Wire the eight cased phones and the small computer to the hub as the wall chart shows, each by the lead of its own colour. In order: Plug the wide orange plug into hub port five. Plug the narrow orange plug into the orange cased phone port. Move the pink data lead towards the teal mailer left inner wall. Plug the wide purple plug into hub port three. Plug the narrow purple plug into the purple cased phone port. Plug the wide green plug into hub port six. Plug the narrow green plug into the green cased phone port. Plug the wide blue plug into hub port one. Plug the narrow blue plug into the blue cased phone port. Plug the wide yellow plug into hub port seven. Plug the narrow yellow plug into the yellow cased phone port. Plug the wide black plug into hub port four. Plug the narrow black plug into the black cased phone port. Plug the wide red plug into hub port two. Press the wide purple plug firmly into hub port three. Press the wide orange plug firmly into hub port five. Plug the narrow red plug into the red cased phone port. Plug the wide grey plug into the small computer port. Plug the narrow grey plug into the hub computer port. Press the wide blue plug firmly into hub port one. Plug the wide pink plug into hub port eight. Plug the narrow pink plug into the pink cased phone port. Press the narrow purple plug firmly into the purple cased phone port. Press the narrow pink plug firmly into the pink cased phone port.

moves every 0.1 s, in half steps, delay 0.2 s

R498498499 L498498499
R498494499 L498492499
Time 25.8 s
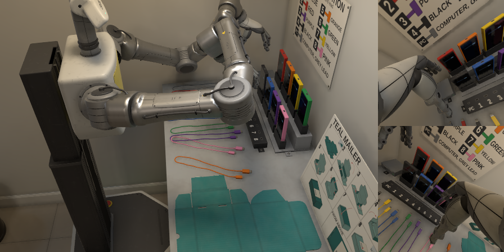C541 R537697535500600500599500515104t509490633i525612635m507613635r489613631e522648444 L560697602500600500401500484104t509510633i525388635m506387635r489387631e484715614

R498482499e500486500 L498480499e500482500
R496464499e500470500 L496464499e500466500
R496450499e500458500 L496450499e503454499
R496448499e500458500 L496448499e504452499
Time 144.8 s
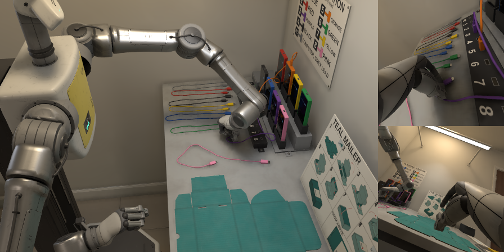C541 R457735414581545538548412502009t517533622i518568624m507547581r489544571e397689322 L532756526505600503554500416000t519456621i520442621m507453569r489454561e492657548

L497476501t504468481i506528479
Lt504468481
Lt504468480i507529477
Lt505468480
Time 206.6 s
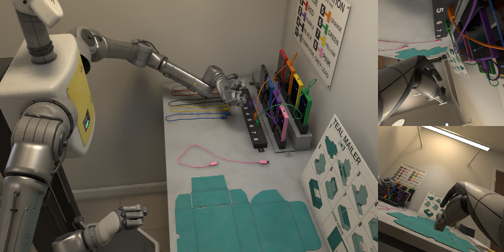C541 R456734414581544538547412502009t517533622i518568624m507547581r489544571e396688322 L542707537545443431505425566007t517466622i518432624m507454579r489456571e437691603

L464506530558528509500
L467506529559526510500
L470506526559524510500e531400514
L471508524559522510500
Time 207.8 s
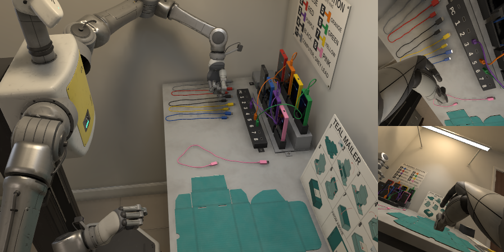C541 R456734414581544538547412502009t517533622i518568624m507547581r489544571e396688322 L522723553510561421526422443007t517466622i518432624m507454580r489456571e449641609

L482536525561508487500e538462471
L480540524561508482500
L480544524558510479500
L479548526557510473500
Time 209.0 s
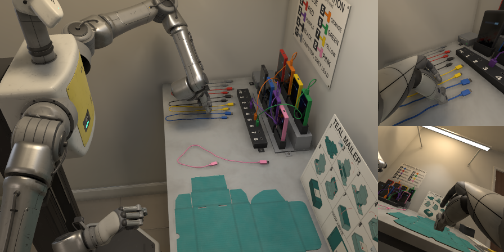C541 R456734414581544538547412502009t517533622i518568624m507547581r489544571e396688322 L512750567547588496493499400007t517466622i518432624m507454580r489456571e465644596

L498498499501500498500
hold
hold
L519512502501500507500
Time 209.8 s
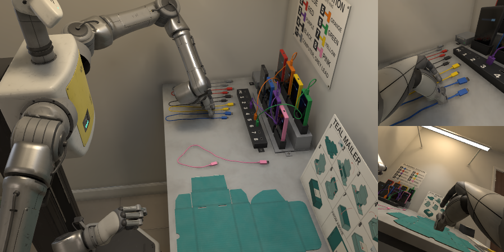C541 R456734413581544538547412502009t517533622i518568624m507547581r489544571e396688322 L517755567544590497493500400007t517466622i518432624m507454580r489456571e468648593

L497514501500500500500
hold
R500500500
L497508501t500498500i500503500
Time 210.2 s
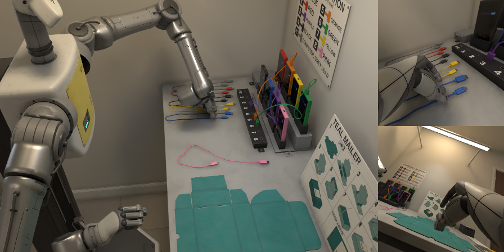C541 R455734413581544538547412502009t517533622i518568624m507547581r489544571e396688322 L518757567544590497493500400006t517466622i519433623m507453580r489456571e469650593

Lt500493499i501507498m500500497r500500497
Lt501487496i502513494
Lt502477491i504521488m500500496r500500497
Lt503470485i506527482m500500497r500500497
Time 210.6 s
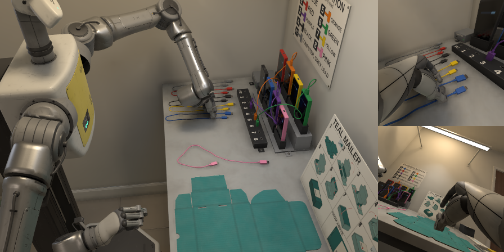C541 R456734413581544538547412502009t517533622i518568624m507547581r489544571e396688322 L518758567544590497492500400000t518460620i520439621m507454577r489456569e469650592

Lt503473486m500500497r500500497
L499500502t503473486i505523484m500500497r500500497
L506494501t503473486i505524483m500500497r500499497
L513486500t503473485m500500497r500499497
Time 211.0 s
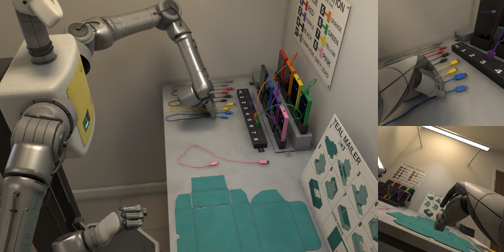C541 R456734413581544538547412502009t517533622i518568624m507547581r489544571e396688322 L517758567544590497492500400000t519454619i520445619m507454573r489456566e469650592

L521486499t503474485i505524483m500500497r500499497
L523490498t503473485m500499497r500499497
L519494498t499504503i499496504m500499510r500501509
Lt499501503i499499504
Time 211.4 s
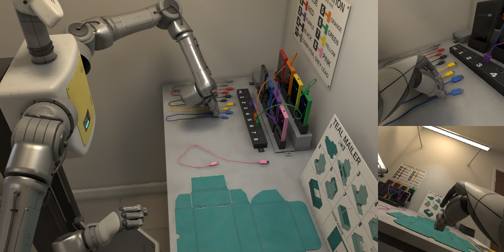C541 R456734413581544538547412502009t517533622i518568624m507547581r489544571e396688322 L522756567544590497492500400000t519454620i520445620m507453569r489455562e470649592

Lt500499502i499500503
L497498501t501490496i502510495m500500501r500500501
L499500502t501493496i502507495m500500499
L502500501t500502498i500498498m499500500r500500499
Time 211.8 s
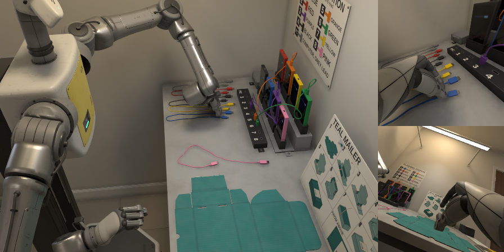C541 R456734413581544538547412502009t517533622i518568624m507547581r489544571e396688322 L523756567544590497492500400000t518456623i519443624m507453580r489456571e470648591

L502500501t498511500i498489500m500500501r500500501
Lt498512501i498488501
Li498490501
hold
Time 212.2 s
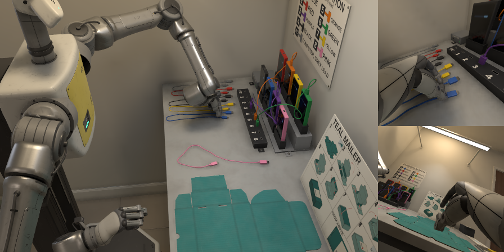C541 R456734413581544538547412502009t517533622i518568624m507547581r489544571e396688322 L524756567544590497492500400003t517463622i519435623m507453580r489457571e470649591

L500486500t500501500
L504470500
L516470499499500497500
L528484497499502493500
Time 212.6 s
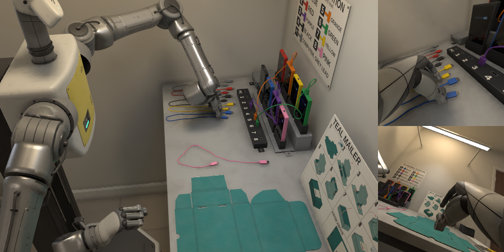C541 R456734413581544538547412502009t517533622i518568624m507547581r489544571e396688322 L524753567544590497492500400009t517467622i518431623m507453580r489457571e470647592

L537494497500504491500
L537496497500504491500
L528496497499502493500
hold
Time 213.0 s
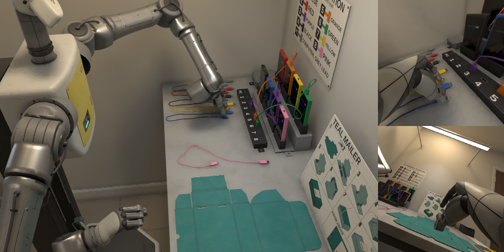C541 R456734413581544538547412502009t517533622i518568624m507547581r489544571e396688322 L531751566548588495490500400009t517467622i518431623m507453580r489457571e471646590

hold
hold
L483498503501500507500t500499500
L471498504501498516500t500497500i500503500
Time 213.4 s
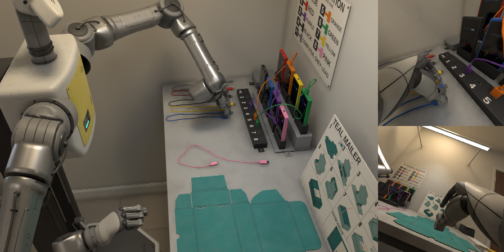C541 R456734413581544538547412502009t517533622i518568624m507547581r489544571e396688322 L533751566550587495490500400009t517467622i518431623m507453580r489457571e471647590

L466498506503496532500t502492497i501507497m500500499r500500499
L464498505504494544500t500499500i500500501m500500501r501500500
L467498504502494547500t500499500i500499500m500500501r501500500
L468498503501494545500t502490497i502509496m500500499r500500498
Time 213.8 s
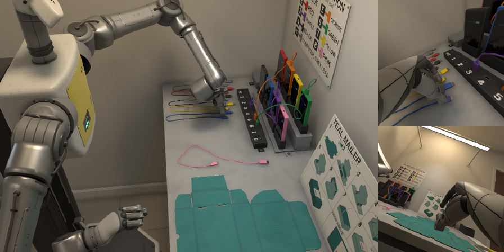C541 R456734413581544538547412502009t517533622i518568624m507547581r489544571e396688322 L526751567531595498493500400002t518462621i519435622m507453579r489457571e471644590

L469500505502496534500t500501500i500501500m499500500r499500500
L471500504501498521500t501496499i501504499m500500499r499500500
L480500504500498509500t499506502i499495503m500500501r500500501
Lr500500501
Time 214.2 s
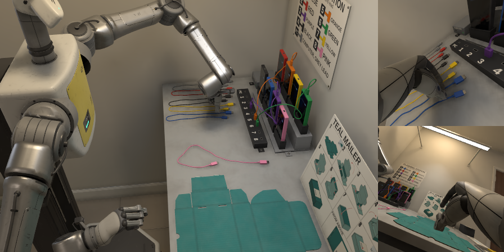C541 R456734413581544538547412502009t517533622i518568624m507547581r489544571e396688322 L519751568507600500496500400000t518460621i519437622m507453580r489457571e473643589

L497498501
hold
L500500500
L506510496500502500500
L510520493
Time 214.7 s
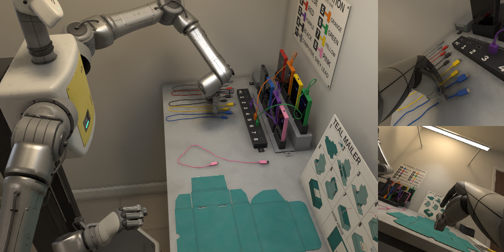C541 R456734413581544538547412502009t517533622i518568624m507547581r489544571e396688322 L518751568506600500497500400003t517463622i519434624m507453580r489457571e472643589

L509526495
L505526498
L502522501
L497518501
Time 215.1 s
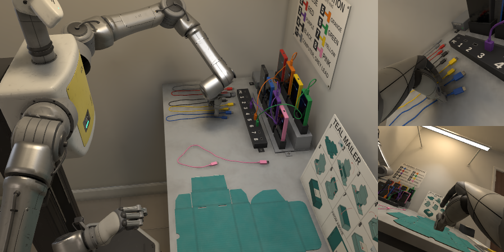C541 R456734413581544538547412502009t517533622i518568624m507547581r489544571e396688322 L520756567505600500496500400003t517463622i519434624m507453580r489457571e474647587

L496514500i499499501
hold
Lt500494499i500505499m500500498r500500498
Lt501487496i502512496m500500496r500500497
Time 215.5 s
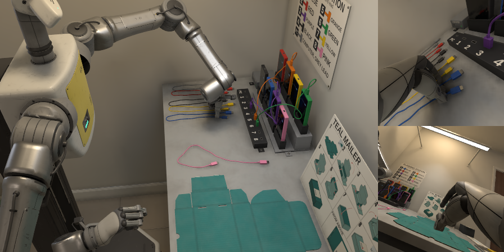C541 R455734413581544538547412502009t517533622i518568624m507547581r489544571e396688322 L520758567506600500496500400003t517463621i519435622m507453580r489457571e474648586

Lt502479492i504519491r500500497
L497508501t503472486i505524484m500500497r500500497
Lt503471486i505524483m500500497r500500497
Lt503472486i506524483m500500497r500500497
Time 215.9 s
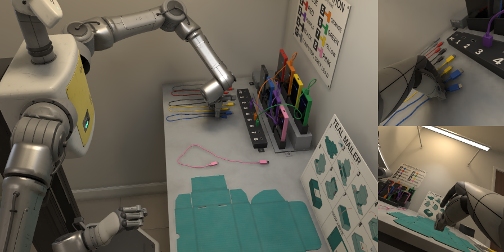C541 R456734413581544538547412502009t517533622i518568624m507547581r489544571e396688322 L520758567506600500496500400000t519456619i520443620m507453576r489456569e475649586

L498504504t503472485m500500497r500499497
L501496503t503471484i506526481m500500497r500499497
L505486503t503471484m500500497r500499497
L516484499t504470483i507527480m500500497r500499497
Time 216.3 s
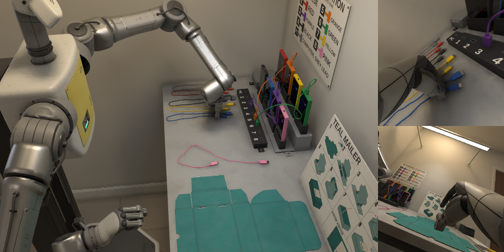C541 R456734413581544538547412502009t517533622i518568624m507547581r489544571e396688322 L520758567506600499496500400000t519455620i520443621m507453573r489456565e475648586

L522488495t504469481i507528478m500499497
L521496492t504469481r500499498
L518502495t504468480i507528477r500499499
Lt504468480m500499499r500499499
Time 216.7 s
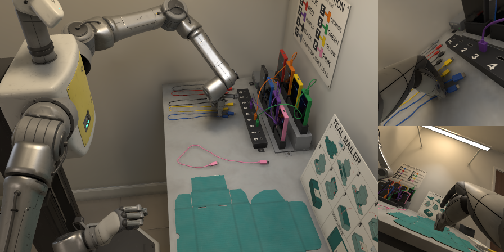C541 R456734413581544538547412502009t517533622i518568624m507547581r489544571e396688322 L524756566505600499496500400000t519454621i520443622m507453569r489455561e476648584

Lt504468480
Lt504472484i506526481
Lt504473484
Lt503474485i505524483
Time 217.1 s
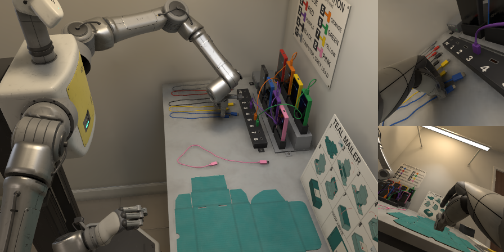C541 R456734413581544538547412502009t517533622i518568624m507547581r489544571e396688322 L526756566505600500496500400000t519454621i520443622m507451568r489454560e476648584

Lt503473484
Lt503476487i505522485m500500501r500500501
Lt501490494i502510493m500501505r500502504
Lt498506499i499494499m500501509r500502508
Lt498512501i498489501m500501506r500500507
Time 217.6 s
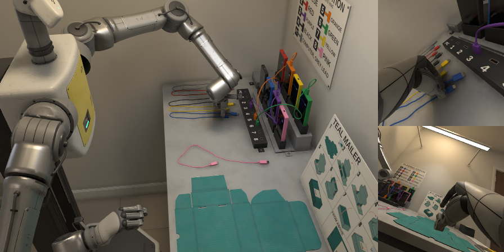C541 R456734413581544538547412502009t517533622i518568624m507547581r489544571e396688322 L526756566506600499496500400000t519454622i520443623m507451568r489454561e476648584

Lt498514501i498487502r500501506
Lt498513502i499492502m499500502r500501504
Lt498510501
Li500501500m500500505
